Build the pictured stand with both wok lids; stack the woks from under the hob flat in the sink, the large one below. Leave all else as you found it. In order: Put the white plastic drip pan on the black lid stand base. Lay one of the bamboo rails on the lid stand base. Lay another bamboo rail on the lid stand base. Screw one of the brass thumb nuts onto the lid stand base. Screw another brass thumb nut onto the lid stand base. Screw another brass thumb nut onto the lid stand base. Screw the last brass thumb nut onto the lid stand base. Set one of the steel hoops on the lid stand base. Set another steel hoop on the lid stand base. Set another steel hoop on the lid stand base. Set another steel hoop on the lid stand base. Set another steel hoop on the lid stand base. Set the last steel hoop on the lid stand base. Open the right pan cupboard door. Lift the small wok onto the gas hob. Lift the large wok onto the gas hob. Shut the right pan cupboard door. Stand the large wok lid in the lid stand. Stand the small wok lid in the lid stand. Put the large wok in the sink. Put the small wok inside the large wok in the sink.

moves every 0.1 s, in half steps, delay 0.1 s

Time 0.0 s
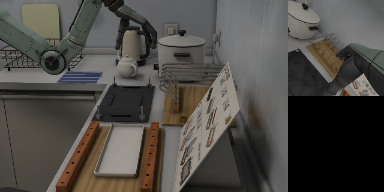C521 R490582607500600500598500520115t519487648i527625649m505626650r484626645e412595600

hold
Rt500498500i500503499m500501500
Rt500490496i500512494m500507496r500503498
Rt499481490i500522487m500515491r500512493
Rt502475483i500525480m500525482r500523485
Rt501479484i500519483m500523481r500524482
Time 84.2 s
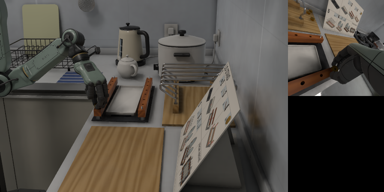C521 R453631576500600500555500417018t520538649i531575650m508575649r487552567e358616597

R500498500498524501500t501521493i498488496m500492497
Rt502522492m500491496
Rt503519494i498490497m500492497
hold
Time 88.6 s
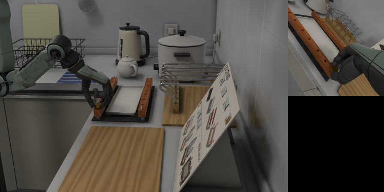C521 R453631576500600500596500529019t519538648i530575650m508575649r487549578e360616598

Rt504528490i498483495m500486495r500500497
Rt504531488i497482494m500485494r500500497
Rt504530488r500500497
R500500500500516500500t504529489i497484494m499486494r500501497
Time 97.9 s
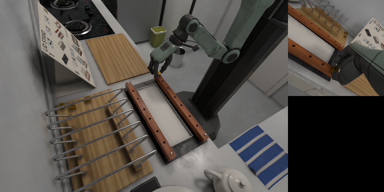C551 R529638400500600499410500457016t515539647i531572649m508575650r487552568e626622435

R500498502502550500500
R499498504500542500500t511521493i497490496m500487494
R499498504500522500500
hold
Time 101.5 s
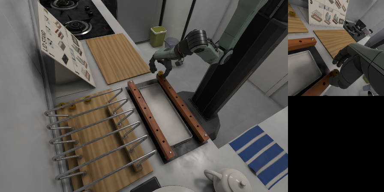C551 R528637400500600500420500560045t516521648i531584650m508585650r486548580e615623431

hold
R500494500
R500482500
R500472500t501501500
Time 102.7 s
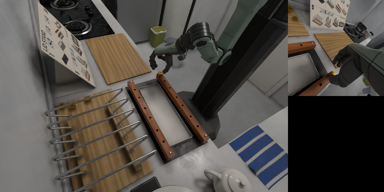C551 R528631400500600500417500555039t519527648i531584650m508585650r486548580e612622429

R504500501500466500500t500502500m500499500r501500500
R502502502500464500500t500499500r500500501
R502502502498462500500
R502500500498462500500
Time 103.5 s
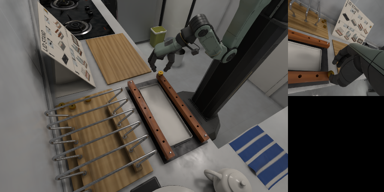C551 R529631401500600500400500503036t519528649i531583650m508584650r487548580e622622435

R502500500498464500500
R502502502498464500500
R502502502500464500500
R502500500500464500500
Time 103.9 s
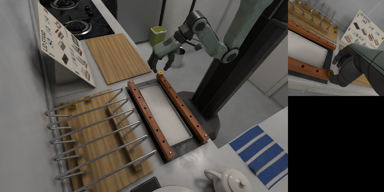C551 R529631401501600500403501475036t519528649i531583650m508584650r487548580e625622435

R500500500500464500500
R500502502500464500500
R502502502498464500500
R502502500498462500500
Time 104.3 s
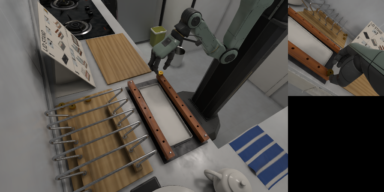C551 R530632401500600500414500449036t519528649i531583650m508584650r487548580e623622434

R502500500500462500500
R502500502500464500500
R502502502500464498500
R500500500500464498500
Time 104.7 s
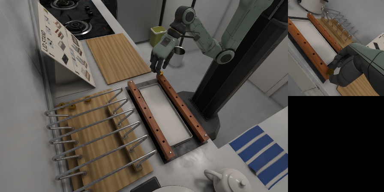C551 R530632401500600500432500427037t519528649i531583650m508584650r487548580e619623433

R500500500500464500500
R500500502500464500500
R502502502500464500500
R502502500498464500500
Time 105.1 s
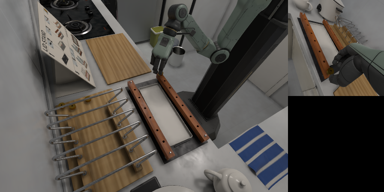C551 R530632401500600500455500411037t519528649i531583650m508584650r487548580e612622433

R502502500498464498500
R500506500500472498500
R500514500500480500500
R502524500500490500500
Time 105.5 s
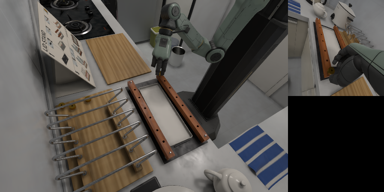C551 R531633401500600500478500403037t519528649i531583650m508584650r487548580e605622433

R502528500
R500520500
hold
hold
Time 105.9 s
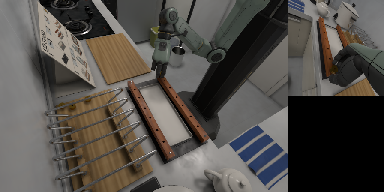C551 R531638402500600500480500402037t519528649i531583650m508584650r487548580e607622433

hold
R502498500t500501500i500499500m500499500
Rt500505500i500495500m500495500
R502500500t500508500i500492500m500492500
R502500498t500511500i500490500m500490500
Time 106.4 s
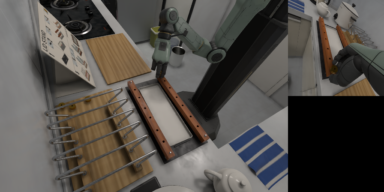C551 R531638402500600500480500402034t519529649i531582650m508582650r487548580e607622433

R504500499t500504499i499498499m500498499r500500499
R504500501500506500500t501512497i499495498m500496498r500500497
R502500500500538500500t503522492i498490496m499492496r500500496
R502500500500566500500t504527490i498486496m499488495
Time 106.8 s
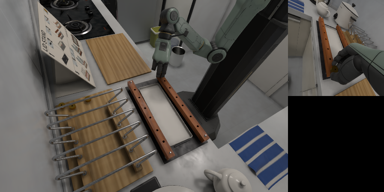C551 R531638401500600500478500402021t519537648i531577649m508576649r487548579e608622433

R502498498500550500500t505527490i498486496m499488495r500500496
Rt508528489i498486495m499487494
Rt511528489i498488495m500486493r500500497
Rt512528489m500486494r500501497
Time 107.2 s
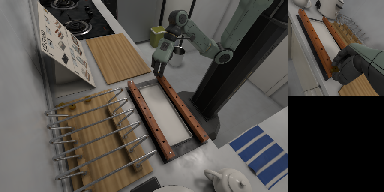C551 R532638401501600500449500414017t513539647i531574649m508576649r487548574e617623433

R500498500500506500500r500501497
R502498498500522500500
R502498498502540500500t512527489i497487496r500501497
R500498498502546500500
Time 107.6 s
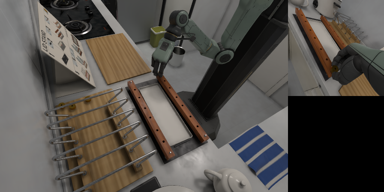C551 R532638402501600500443500418017t514540647i532574649m508576649r487549571e619623433

R500498498500542502500
R500498498500526502500t514527489r500502498
hold
Rt512526490m499487494
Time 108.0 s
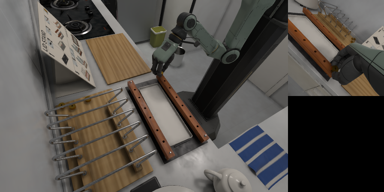C551 R532638401501600500423500437016t516540647i532574649m508575649r487551568e626622434

hold
Rt508520493i497491497m499490496
Rt502507498i499497499m500497499
Rt499500500i500501500m501500500
Rt499500500m501501500
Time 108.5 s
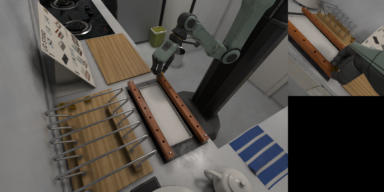C551 R532638401500600500422500437017t518539647i531574649m507575649r487552567e627622434

Rt500500499i500501500
R500500500t500500499i500501500m500501500
Rt500498500i500503500m500503500
Rt501492500i500508500m500508500r500498504
Rt502489501i499510500m500509500r500498506
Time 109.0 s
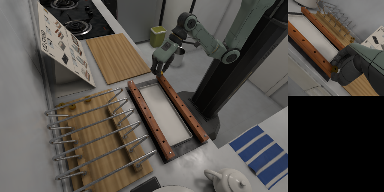C551 R532638401500600500422500437022t517536647i532577649m508578649r487552567e626622434

Rt502492501i499506500m500506500r500499506
Ri499502501m500502501r500499507
Rr500499506
Rr500498505
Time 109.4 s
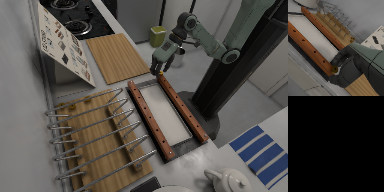C551 R532638401500600500422500437040t519527648i531586650m508586649r487550574e626622434

Rr500499503
R500496500
R500472500
R496448497
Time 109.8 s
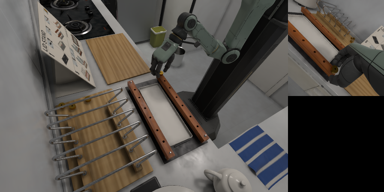C551 R532637401500600500422500437040t519526648i531585650m508586650r487548579e626622434

R472448488500502500500
R444464474500504498500
R422486463500504498500
R409504456500504500500
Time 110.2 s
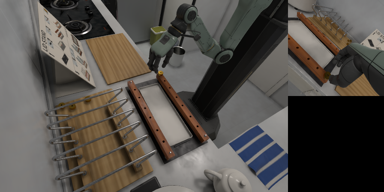C551 R526628399500600500421500439040t519526648i531585650m508586650r487548580e613623432

R406512453500504502500
R405514455500506502500
R405514455500506502500
R404514453500506502500
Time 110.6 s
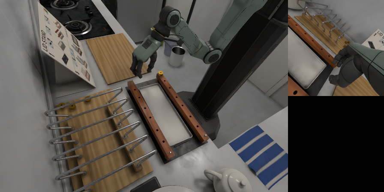C551 R505629389501600501419501441040t519526648i531585650m508586650r487548580e595620427

R404514453
R403512455498504502500
R403512455497506504500
R405514455499506504500
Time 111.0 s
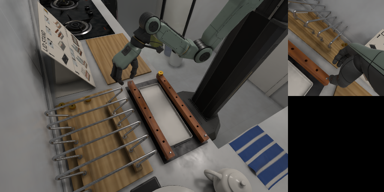C551 R484632378502600500417502444040t519526648i531585650m508586650r487548580e579614421

R405516455499506504500
R405514455499506504500
R409512458500506502500
R415512459
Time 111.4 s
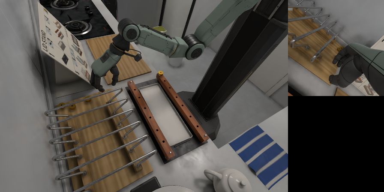C551 R463635368502600500415502448040t519526648i531585650m508586650r487548580e563605414

R422512463499504504500
R429512467499504504500
R454508478
R481502492499502504500
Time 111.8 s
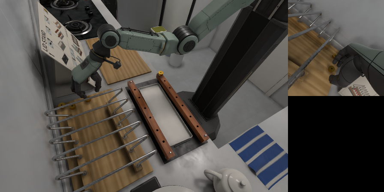C551 R446638360502600500413502450040t519527648i531585650m508586650r487548580e549592408

hold
hold
hold
hold
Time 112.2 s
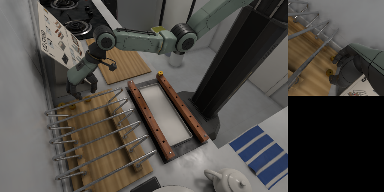C551 R444638359501600500413501451040t519527648i531585650m508586650r487548580e547590407

R498504502
hold
hold
R502520500
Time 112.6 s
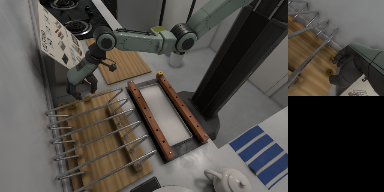C551 R443638359500600500413500451040t519527648i531585650m508586650r487548580e547590407

R502540500
R502546500
R500534500500500502500
R502520500
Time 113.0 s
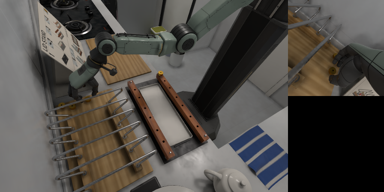C551 R444645359501600500413501451040t519527648i531585650m508586650r487548580e548591407

hold
hold
hold
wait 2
R500498500
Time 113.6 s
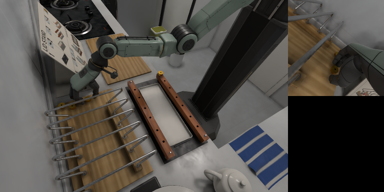C551 R444648359500600500413500451040t519527648i531585650m508586650r487548580e549592408

hold
R500498500
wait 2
Ri500497500m500498500
Rt500504501i500494500m500494500
Rt500508501i500491500m500491500
Rt500511500i500493500m500490500
